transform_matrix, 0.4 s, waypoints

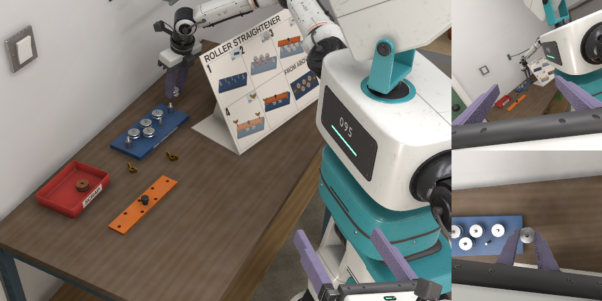R 291 -725 78, 11 -20 -97, -88 -47 0, 33. L 288 242 405, -8 -99 -7, -97 9 -23, 128. Base. Camera 701 837 1157, -27 -73 -63, -94 34 0
right matrix: 0.456 -0.884 0.106 0.291 -0.860 -0.468 -0.202 -0.725 0.228 0.001 -0.974 0.078; gripper: 0.033
left matrix: -0.232 -0.970 -0.076 0.288 -0.050 0.091 -0.995 0.242 0.971 -0.227 -0.070 0.405; gripper: 0.128
base: 0.000 0.000 0.000

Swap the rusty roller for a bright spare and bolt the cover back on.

right matrix: 0.574 -0.807 0.138 0.348 -0.786 -0.590 -0.183 -0.657 0.229 -0.004 -0.973 0.078; gripper: 0.000
left matrix: -0.232 -0.969 -0.079 0.288 -0.050 0.093 -0.994 0.242 0.971 -0.227 -0.070 0.405
